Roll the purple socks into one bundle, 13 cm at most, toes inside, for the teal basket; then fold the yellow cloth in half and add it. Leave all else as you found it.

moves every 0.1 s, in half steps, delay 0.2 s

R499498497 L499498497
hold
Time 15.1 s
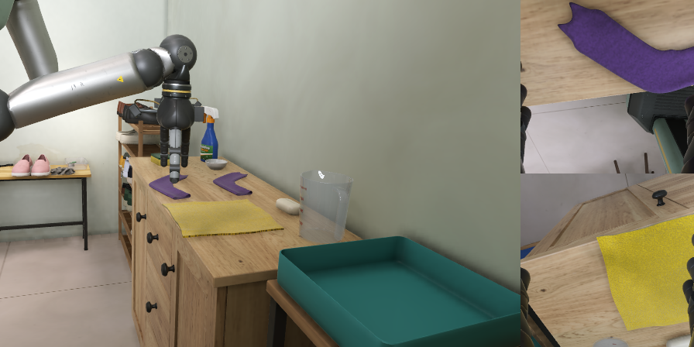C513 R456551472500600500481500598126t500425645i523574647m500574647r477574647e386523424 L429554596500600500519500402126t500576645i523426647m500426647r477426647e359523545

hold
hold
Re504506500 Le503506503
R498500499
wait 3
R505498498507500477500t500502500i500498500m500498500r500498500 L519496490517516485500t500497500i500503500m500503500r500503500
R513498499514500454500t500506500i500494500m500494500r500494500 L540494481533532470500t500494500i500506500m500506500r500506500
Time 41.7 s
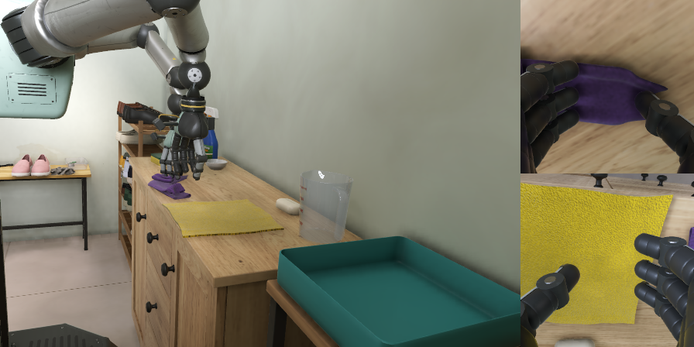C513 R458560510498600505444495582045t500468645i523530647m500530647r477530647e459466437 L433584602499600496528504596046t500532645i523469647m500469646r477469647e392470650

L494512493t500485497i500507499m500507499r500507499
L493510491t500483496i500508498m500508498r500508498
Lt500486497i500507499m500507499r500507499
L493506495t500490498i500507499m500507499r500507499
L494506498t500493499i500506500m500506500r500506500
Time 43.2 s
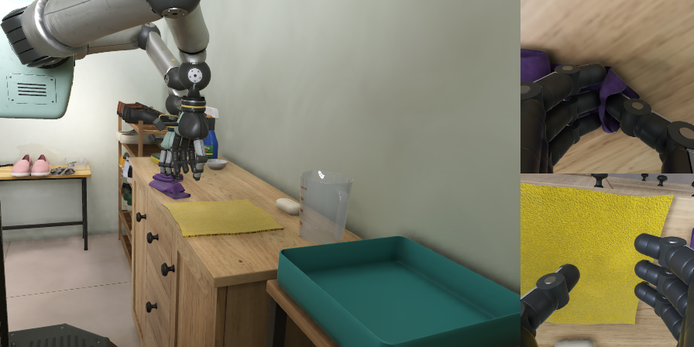C513 R458560510498600505444495582045t500468645i523530647m500530647r477530647e459466437 L432585598499600495528505596001t500507640i523490644m500488644r477490644e393471649

L494504498t500494498
Lt500493498i500502500m500506499r500503500
L494504498i500502499
Lt500492497i500502499
Li500502499m500507498r500502499
Li500502500
hold
L496502499503500499500
L493490491510498497500t500492497
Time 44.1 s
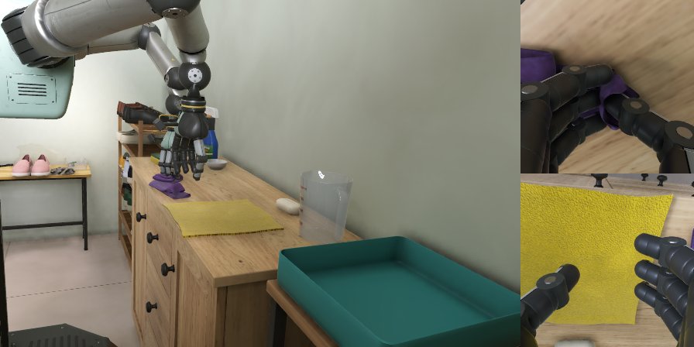C513 R458560510498600504444495582045t500468645i523530647m500530647r477530647e459466437 L432584597498600494528506596000t500507642i523495643m500488645r477495644e394471649

L490474481519498495500
L489460468526496493500i500501500m500508498r500502500
L488454459531492491500t500492496m500509497
L487460450536488490500i500502500m500510497e570460386
L485474445537486493500t500492496r500502500e575462353
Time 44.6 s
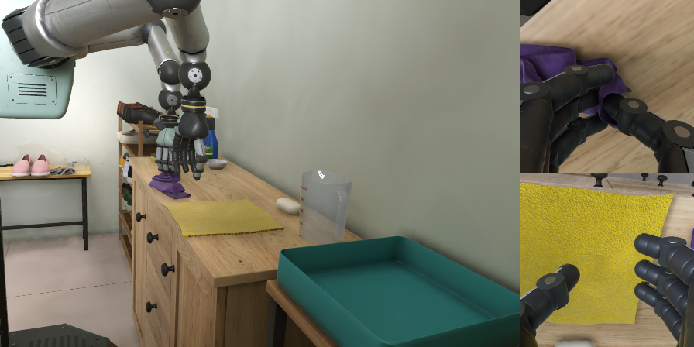C513 R458560510498600504444495583045t500468645i523530647m500530647r477530647e459466437 L430578592503600510525490596000t500505642i523496644m500487646r477496644e399466642

L487494446536488495500e566474337
L490510449533492493500e551492342
L491516462519496495500m500511497e530506396
L491512479e513510456
L494506489496500500500t500496498i500499500m500509497r500498500e503506493
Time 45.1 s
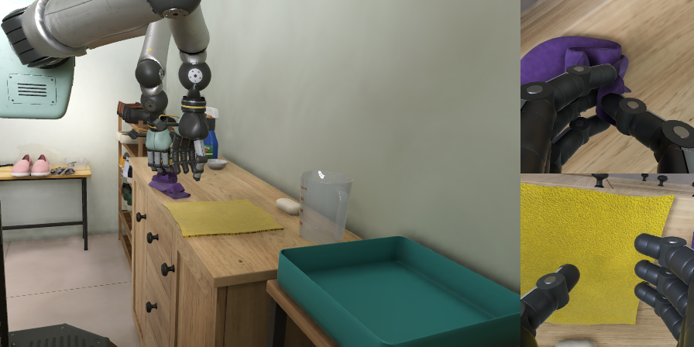C513 R458560509497600505444495583045t500468645i523530647m500530647r477530647e459466437 L428575579507591541515459590000t500504641i523497644m500487647r477497644e417458604

L495502490491500501500t500503502i500494502m500504499r500494502
L496498488490500503500t500511503i500489503m500499499r500489503
L497498486489500502500t500509503i500492502m500501499r500493502
L497498486489500502500t500512503i500492502m500497500r500492502
L495498490489500502500t500505501i500497500m500499500r500497500
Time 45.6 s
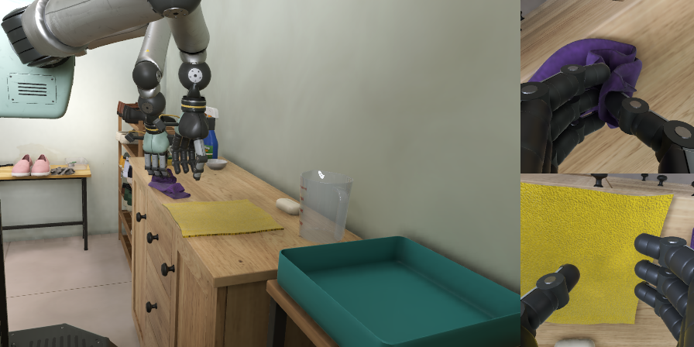C513 R458560510498600505444495582045t500468645i523530647m500530647r477530647e459466437 L427577574506593535514464592005t500511644i523489646m500488646r477490646e418459602

L495498490489500502500t500505500i500495500m500495500r500495500
L496498488489500502500t500501500i500498500m500498500r500498500
L494498487489500500500t500504500i500496500m500495500r500495500
L494498487489500500500t500502500i500498500m500498500r500498500
L496498488490500503500t500505500i500495500m500495500r500495500
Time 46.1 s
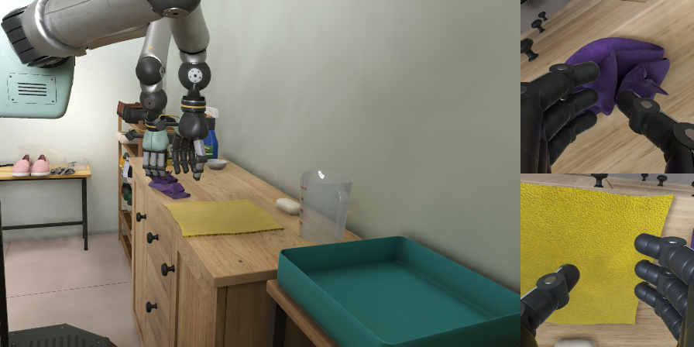C513 R458560510498600505444495582045t500468645i523530647m500530647r477530647e459466437 L426576571504596527515473595015t500517645i523485646m500485646r477485646e417459606

L496498488490500503500t500502500i500498500m500499500r500498500
L495494490489500500500t500505500i500496500m500496500r500496500
L495484492489500500500t500507500i500493500m500493500r500493500
R497498503 L496464499493500502500t500509500i500491500m500491500r500492500
R494498510500502500500t500502500i500499500m500499500r500499500 L494446509t500501500i500499500m500499500r500499500
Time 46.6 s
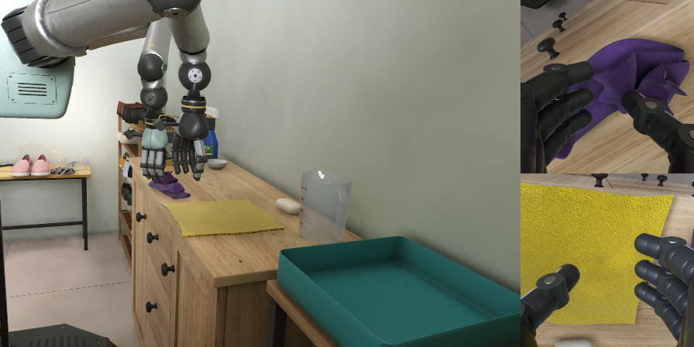C513 R458560510497600505444495582045t500468645i523530647m500530647r477530647e459466437 L426575567503599516515483597026t500523645i523479646m500479646r477479646e415459613

R484498530497510501500t500504500i500498500m500498500r500498500 L490444537497502501500t500502500i500499500m500498500r500498500
R475498553496518500500t500502500i500499500m500499500r500499500 L486456568495504502500t500504500i500497500m500496500r500496500e446464578
R468498578494524498500m500499500r500499500 L483468599493504502500t500506500i500494500m500494500r500494500e427474605
R462498591494528498500 L479476614491504501500e411486613
R459498594496530500500e519472621 L478478618491504501500e399494611
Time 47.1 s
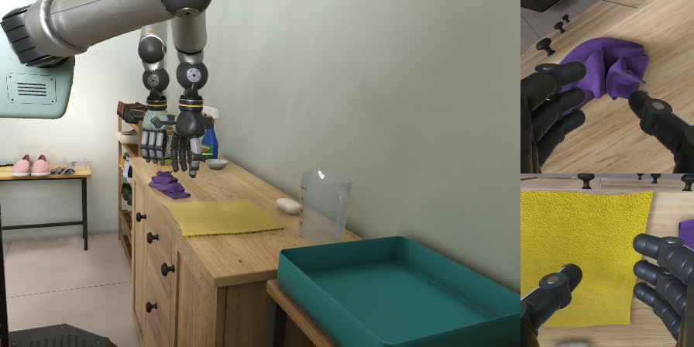C513 R454560517498600502452497588042t500470645i523529647m500529647r477529647e462464445 L424563577502599513517487598037t500528645i523474646m500473647r477473647e406451624

R459498594496530500500e507464625 L478478616493506502500e392500600
R460504592494530498500e502482627 L479484608495506502500e397508582
R458510597494532498500e497504628 L481490604495504502500e404516570
R456516601496534500500e490516629 L483494599495504502500e409532563
R456520607496536500500e481522630 L484498597495504502500e414546556
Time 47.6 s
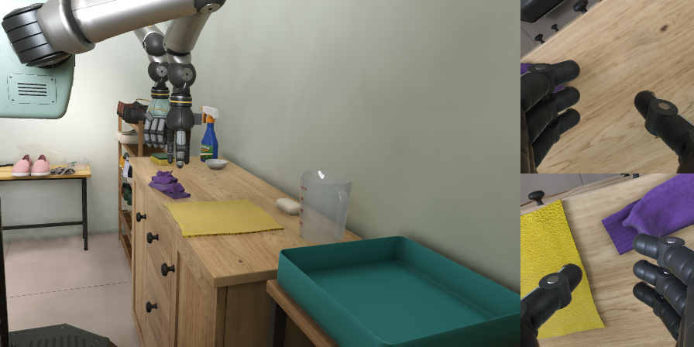C513 R442561546499600496481504598041t500470645i523529647m500529647r477529647e466458486 L417558611501600504522496597045t500532645i523470646m500470647r477470647e373451656

R455520609494536498500e467518629 L483502594495504502500e421540544
R454520607494536498500e452506627 L483500594495504502500e428528530
R456518601496534499500e447512613 L483498588495506502500e437522523
R460518596496532499500e448526600 L483498581496504500500e449520515
R470514570498524499500e459526572 L489498560497502501500
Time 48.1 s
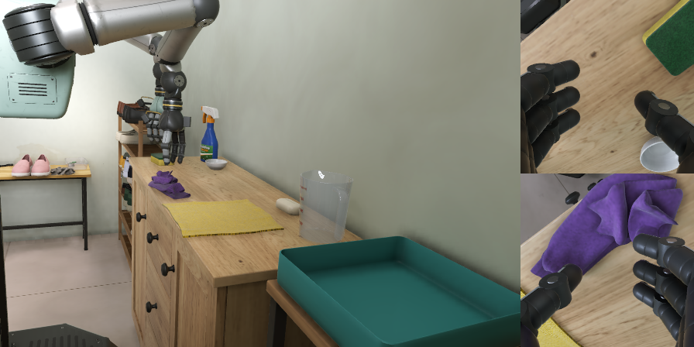C513 R430567575498599489515511598041t500470645i523529647m500529647r477529647e455462521 L413559637499600497527503596045t500532645i523470646m500470647r477470647e350461667

R481508542498516499500 L494498536
R492502516 L497498514500502500500
hold
hold
hold
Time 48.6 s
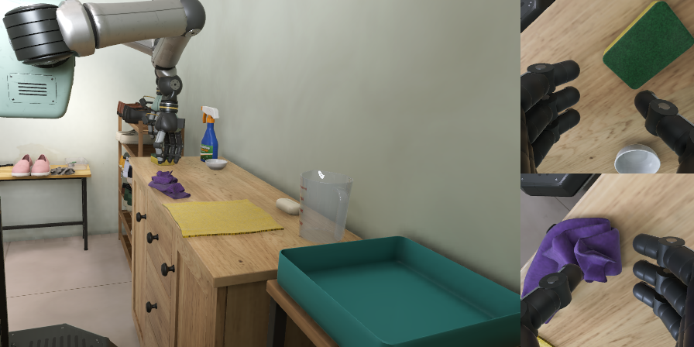C513 R425569586497599487528513595041t500470645i523529647m500529647r477529647e448466532 L411559646499600495528505596045t500532645i523470646m500470647r477470647e344463668

hold
L501498498
R500500496
hold
R500498496
hold
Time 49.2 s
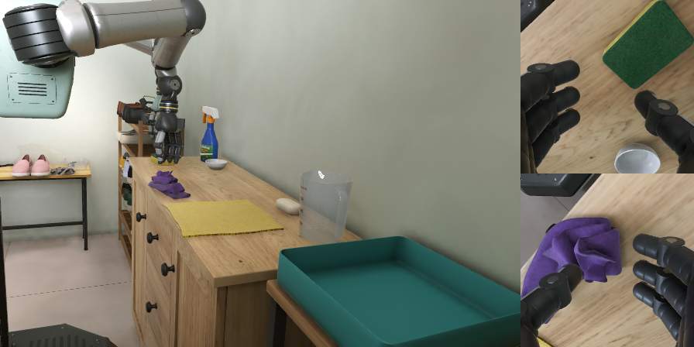C513 R425570586497599487528513595041t500470645i523529647m500529647r477529647e449466531 L411559646499600495528505596045t500532645i523470646m500470647r477470647e345463668

hold
R502518490500496500500
R505540483500492500500
R505554481500492500500
R504554484500494500500
R501546492
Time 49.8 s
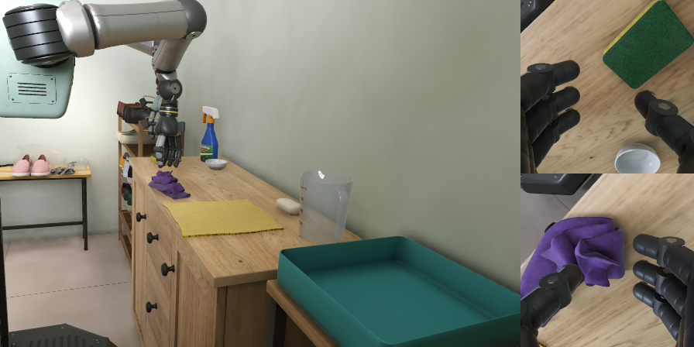C513 R426575584497599487524513596041t500470645i523529647m500529647r477529647e450470531 L411559646499600495528505596045t500532645i523470646m500470647r477470647e345463668

R500538496t500501500i500498500m500498500r500498500
R500522496503500499500t500504500
R498512493503500499500t500507499i500497500m500497500r500497500
R498512493503498499500t500512497i500495499m500495499r500494499
R497512492503498499500t500512496i500494499m500494499
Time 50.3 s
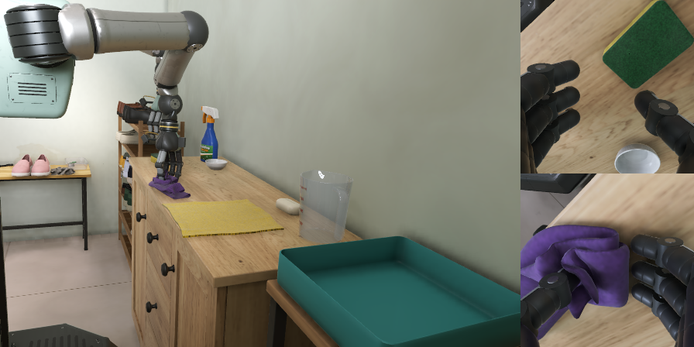C513 R426584583497599488522512597039t500470645i523527646m500528646r477528647e451475531 L411559646499600495528505596045t500532645i523470646m500470647r477470647e345463668

R497512490503500499500t500515495i500491499m500492498r500491498
R499510491503500499500t500512496i500493499m500493499
R498510493503500499500t500509498i500494500r500494499
R498508493504500500500t500507499i500495500m500495500r500495499
R498508493505500498500i500495500m500495500r500495500e501498498
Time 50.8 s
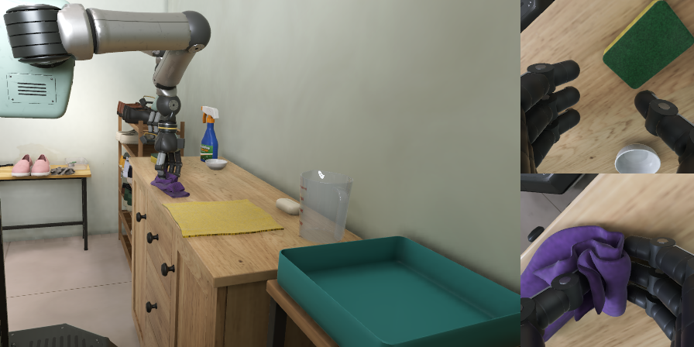C513 R426585583498600492522508597016t500486640i523519644m500520645r477519645e453475529 L411559646499600495528505596045t500532645i523470646m500470647r477470647e345463668

Rt500505500i500495500m500495500r500496500e501498498
R498508495503500499500m500495500r500496500 L499498497
R498508495504500500500t500505499i500496499m500494499r500496499
R498510493505500498500t500505499i500496499r500496499
R498510495505500498500
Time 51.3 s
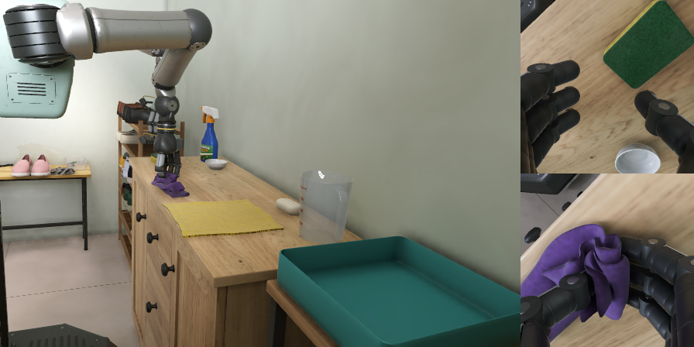C513 R426585582499600496522504597009t500490640i523514645m500517645r477514645e454474527 L411559646499600495528505596045t500532645i523470646m500470647r477470647e345463668

R498510495504500500500m500494499
hold
R499510497502500501500t500504500m500493499
Rr500497500
Ri500497500
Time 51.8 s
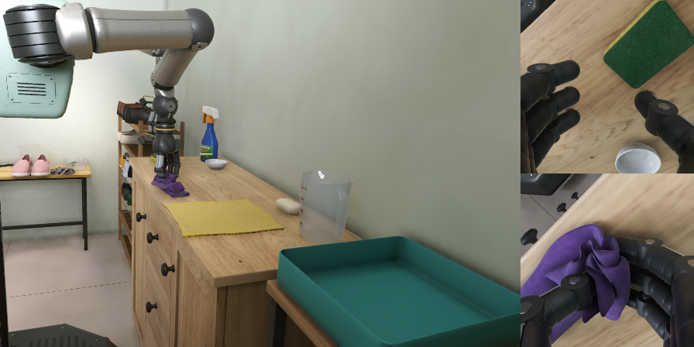C513 R426585582500600500522500598007t500492639i523512644m500517645r477513644e455474525 L411559646499600495528505596045t500532645i523470646m500470647r477470647e345463668

Rt500505499m500493498
Rr500496499
Rt500506499i500497499m500492498
Ri500497499
hold
Ri500496499
R499512497r500496499
R500506496505496498500
R500494489514486497500
R501480481523474496500m500491498
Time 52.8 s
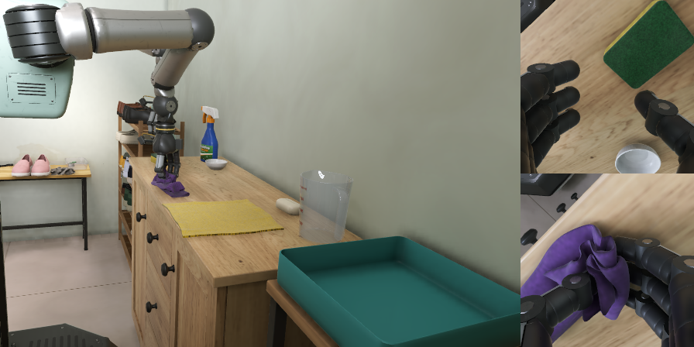C513 R426585581500600500522500598007t500492640i523511645m500517646r477511645e456474525 L411559646499600495528505596045t500532645i523470646m500470647r477470647e345463668

R503464471531464497500t500507498
R503458465537458499500i500496499m500490497r500496498
R505464461540458503500t500508497
R507474460539458505500r500496499e539512356 L499498497
R509486461538456506500t500508497e528530350
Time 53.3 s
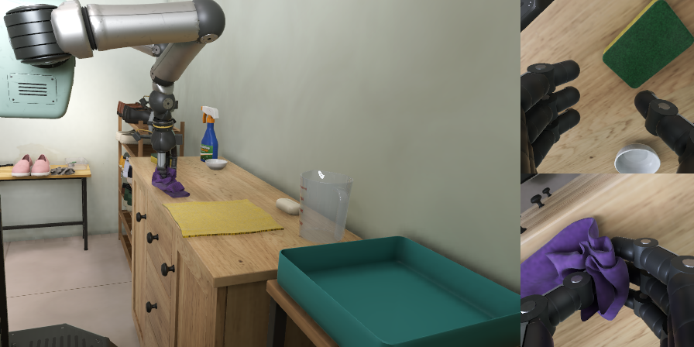C513 R427579577498597523496477597006t500492641i523510645m500516647r477510645e464470507 L411559646499600495528505596045t500532645i523470646m500470647r477470647e345463668

R509498465535456509500i500497499r500496499e516544365
R508512469528454511500m500489497
R506518472520458508500t500508497i500497499
R505516481511470504500i500497499r500496499
R504510489500484500500t500507497
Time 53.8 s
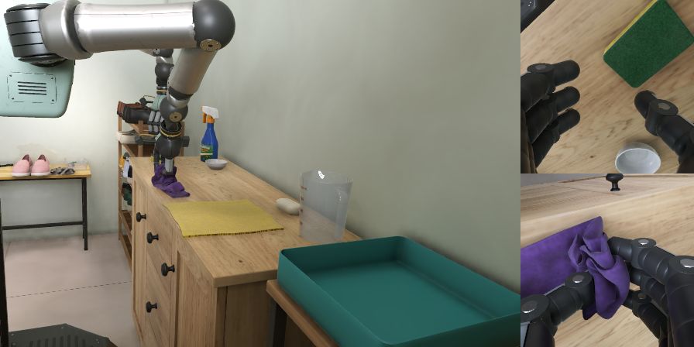C513 R429576568476584549464445575006t500493641i523508644m500517647r477509645e471477472 L411558646499600495528505596045t500532645i523470646m500470647r477470647e345462668

R504504491493494495500t500502499i500500501m500491497r500499500
R504498491490498494500t500494502i500505502m500496499r500505501
R504496489488500493500t500490503i500507502m500499499r500507501
R504498489488500491500t500491503m500499499r500506501
R504498491488500491500t500489502i500507501m500502499r500507501
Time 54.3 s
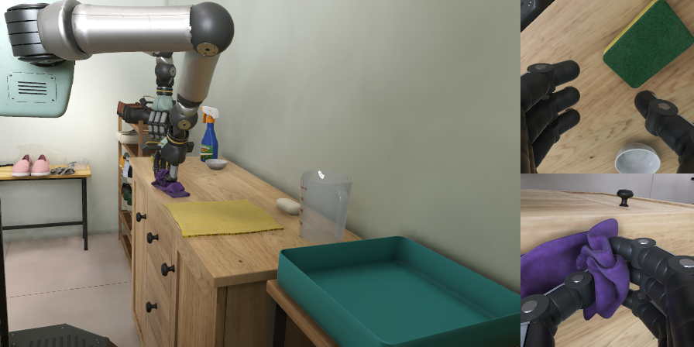C513 R430578565470584544453446570008t500490643i523510646m500516647r477511646e471477471 L411559646499600495528505596045t500532645i523470646m500470647r477470647e345462668

R504498491486500492500i500503500m500501499r500503500
R504498489487500490500t500494500i500505500m500504500r500505500e497474531
R506498490488500491500t500499500i500502500m500502500r500502500e495474528
R504496489488500493500t500497500i500505500m500505500r500505500
R504496489488500493500t500498500i500503500m500503500r500503500
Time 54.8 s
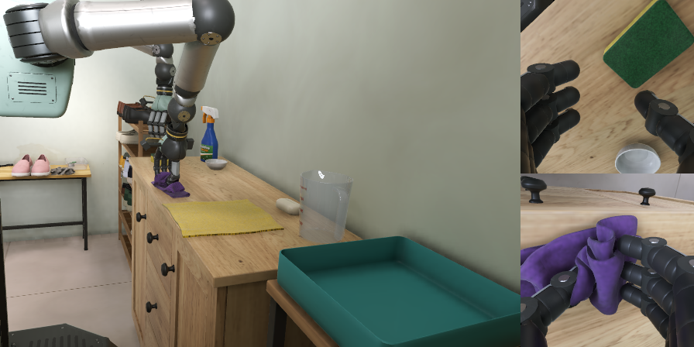C513 R432578562477591534449459575022t500478645i523518647m500518646r477518646e470471478 L411559646499600495528505596045t500532645i523470646m500470647r477470647e345463668

R506498491488500491500t500495500i500506500m500506500r500505500
R506498491488500491500t500498500i500502500m500502500r500502500
R504498489488500491500t500496500i500504500m500504500r500504500
R504498489488500491500t500498500i500502500m500501500r500502500
R504498489488500491500t500495500i500505500m500505500r500505500
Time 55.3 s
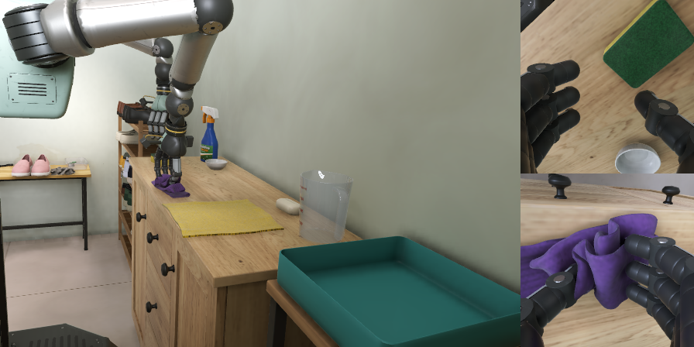C513 R434578560483595525446470579031t500475645i523523647m500524646r477523647e469467483 L411559646499600495528505596045t500532645i523470646m500470647r477470647e345463668

R504498489488500493500t500498500i500502500m500502500r500502500
R504498491488502493500t500495500i500504500m500505500r500504500
R504492491488502491500t500498500i500501500m500501500r500501500
R504478491490500492500t500495500i500505500m500504500r500504500
R500462496493502495500t500498500i500502500m500501500r500502500e487468512
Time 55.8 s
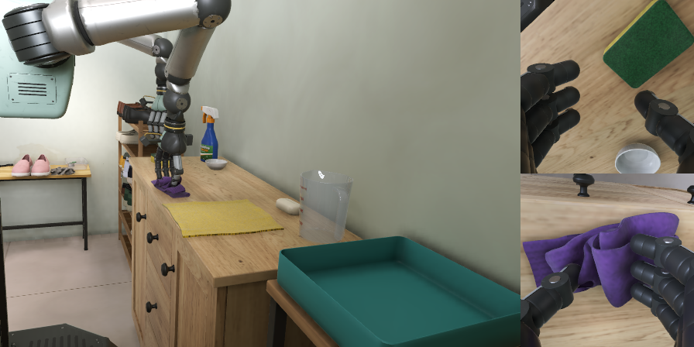C513 R435578557491599512445485582040t500471645i523528647m500528647r477528647e466462492 L411559646499600495528505596045t500532645i523470646m500470647r477470647e345463668

R492448503494506498500t500498500i500502500m500502500r500502500e482458514
R482446514491516496500r500501500
R468460533483532495500
R457480545477544493500
R452498550476546491500
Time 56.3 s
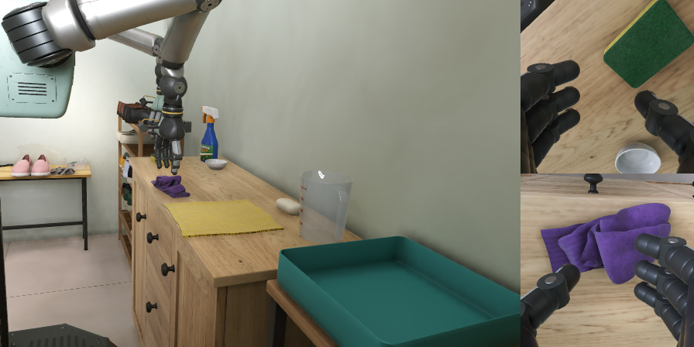C513 R435568557496600506449493586045t500468645i523530647m500530647r477530647e462453496 L411558646499600495528505596045t500532645i523470646m500470647r477470647e345463668

R457508543480542492500
R469508531485532494500e463514572
R483504515493518497500e476506540
hold
hold
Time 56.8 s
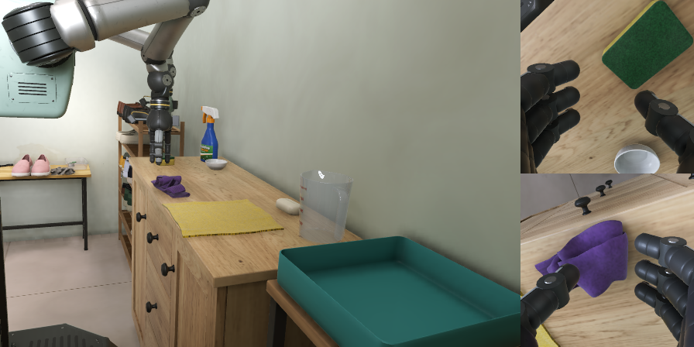C513 R423566569502599485486515598045t500468645i523530647m500531647r477531647e450455524 L411559647499600495528505596045t500532645i523470646m500470647r477470647e345463668

hold
R499500497500500500500
R503506497
R512524492
R520542488
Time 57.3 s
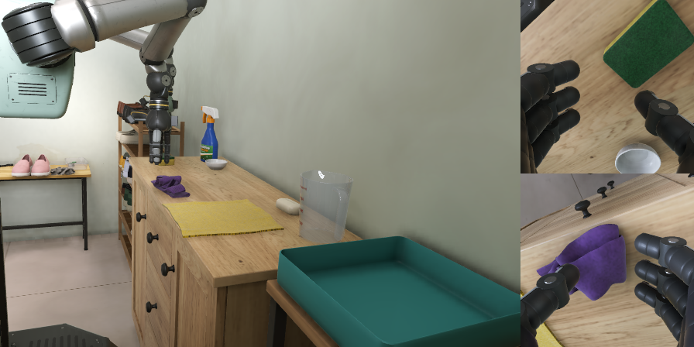C513 R423567570502599484488516598045t500468645i523530647m500531647r477531647e450455524 L411559646499600495528505596045t500532645i523470646m500470647r477470647e345463668

R523554485
R522556487
R514550492
R504542495
R500528496
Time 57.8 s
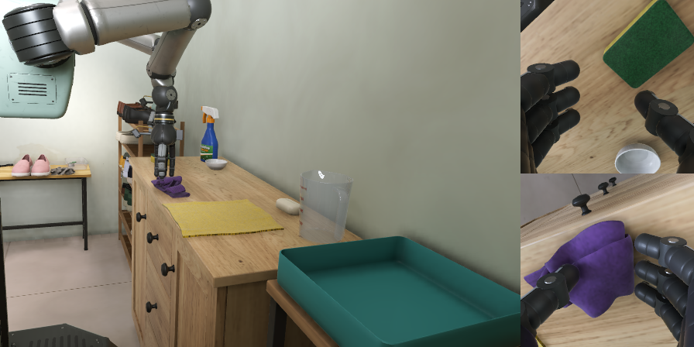C513 R428578567502599484488516598045t500468645i523530647m500531647r477531647e453463524 L411559646499600495528505596045t500532645i523470646m500470647r477470647e345463668

R499516497503500499500t500503500i500498500m500497500r500497500
R500514496504500500500t500505499i500498500m500499500r500498500
R500512494504500500500t500509498i500497500m500497500r500496499e503504497
R501512492504500500500t500515496i500494499m500494499r500494499e504504495
R499512491504498500500t500513497m500495499r500495499e504506495
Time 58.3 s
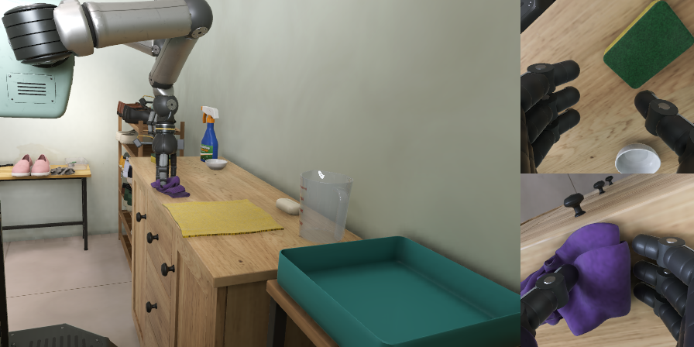C513 R429584568502599486488514598044t500467645i523528646m500529646r477529647e454467524 L411559646499600495528505596045t500532645i523470646m500470647r477470647e345463668

R498512493504498500500t500515496i500492499m500493499r500494499
R499512497506500500500t500513497i500494499m500494499r500494499
R499512497508500501500i500495499m500494499
R499510497508500501500t500509499i500495500m500495499r500495499
R498510499508500501500t500508500i500496500m500495500
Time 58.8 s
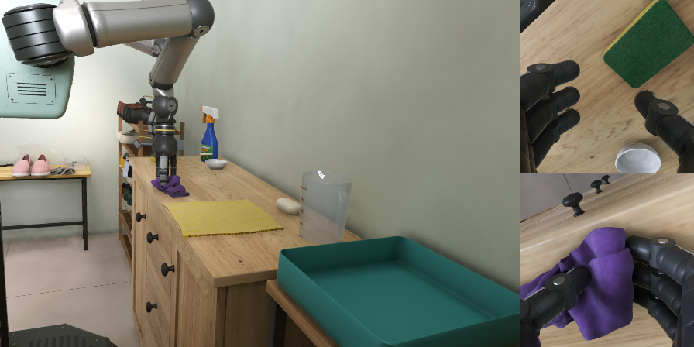C513 R429585566502599490488510599024t500481641i523520645m500522645r477521645e456466522 L411559646499600495528505596045t500532645i523470646m500470647r477470647e345463668

R498512499507500503500t500508500i500496500r500496500
R496512499507500503500m500495500
R497514497508500501500t500507500i500496500m500494499r500496500
R498514499510498502500t500507499i500496499r500496499
R498514499t500507499m500493498r500496499
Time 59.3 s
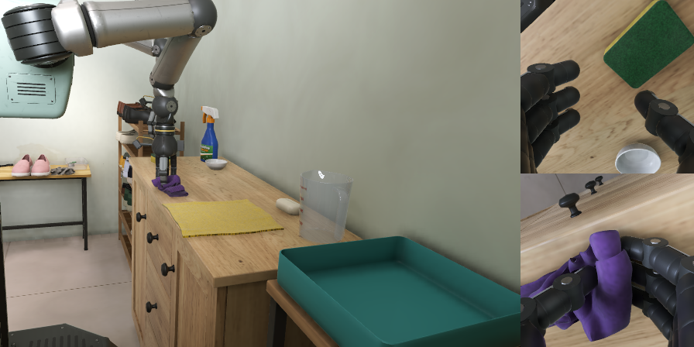C513 R429584566501600494488506599017t500485640i523516645m500520646r477518645e457466519 L411559646499600495528505596045t500532645i523470646m500470647r477470647e345463668

R498516499507500503500t500507499i500497499r500496499
R496516499
hold
R497516501504500501500i500497500
hold
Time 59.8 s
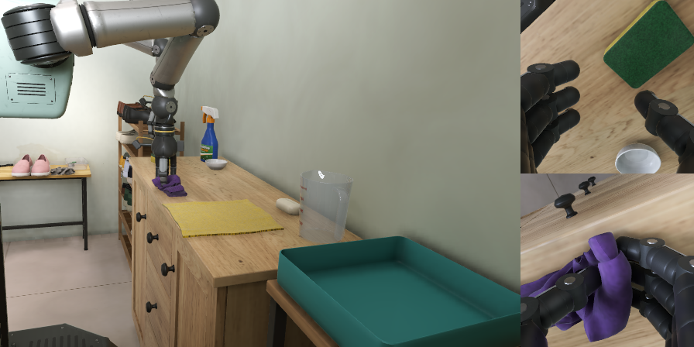C513 R429585565501600499488501599013t500488640i523514644m500519646r477515645e459466516 L411559646499600495528505596045t500532645i523470646m500470647r477470647e345463668

Rm500492498r500497499
Rt500506500i500497499
hold
R499510497506496502500
R503496493517490505500r500497499
R508480484528484506500t500506499
R517464474538478508500t500506499i500497499m500491498r500496499
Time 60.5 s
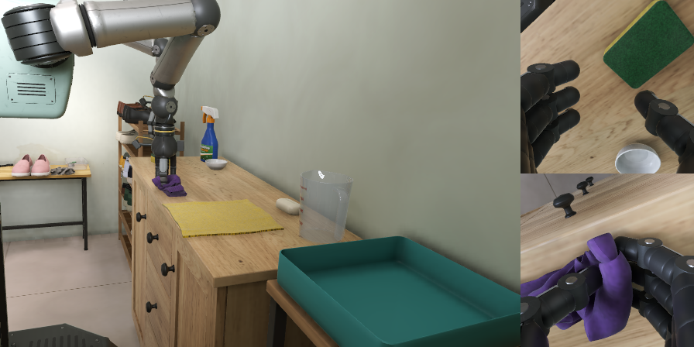C513 R429584565500600502485498599012t500489640i523513645m500519646r477514645e460466515 L411559646499600495528505596045t500532645i523470646m500470647r477470647e345463668

R521456468543474510500t500507498r500496499e533490343
R526460461544470513500i500496499m500491498r500496499e523508325
R525474463544470515500r500496499e513542325
R527492463540468518500m500490497e500574335
R526508467533470515500t500507497i500497499r500496499e490572376
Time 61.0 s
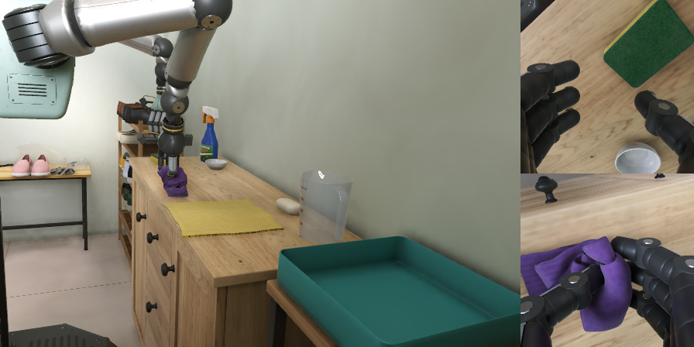C513 R435575559485592535466462586010t500490641i523511644m500519646r477513645e468465480 L411558646499600495528505596045t500532645i523470646m500470647r477470647e345463668

R520516476522476509500t500507498e490548432
R513514484509482504500i500497499e496528473
R506508490498490499500m500489497
R506500491491498494500m500490497
R504498491488500491500t500501500i500500501m500492498r500499500
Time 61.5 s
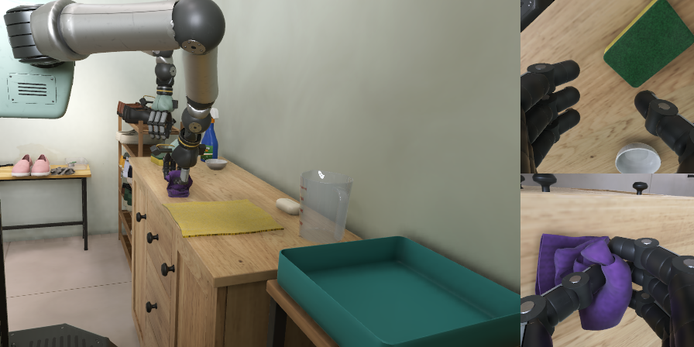C513 R440577553467581548454442567010t500491641i523510644m500519647r477512645e468479452 L411559646499600495528505596045t500532645i523470646m500470647r477470647e345463668

R502498490488500491500t500493502i500506502m500497499r500504501
R504498491488500493500t500490503i500508502m500499500r500506502
R506498491488500493500t500491503
R506498490487500490500t500489502i500507501m500502500r500507501
R504496489487500490500t500493501i500503500m500501499r500503500
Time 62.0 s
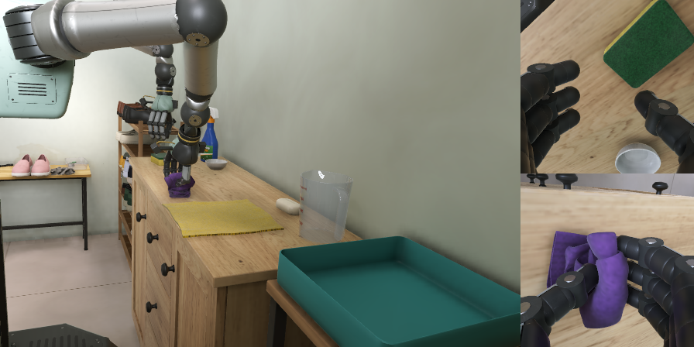C513 R442577550473588539451452573017t500484644i523516646m500519647r477516646e468475456 L411558646499600495528505596045t500532645i523470646m500470647r477470647e345463668

R504498491488500491500t500491500i500505500m500505499r500505500
R504498491488500491500t500499500i500502500m500502500r500501500
R504498489488500493500t500498500i500505500m500504500r500504500
R504498489488500493500i500503500
R504498491488502491500t500496500i500506500m500505500r500506500
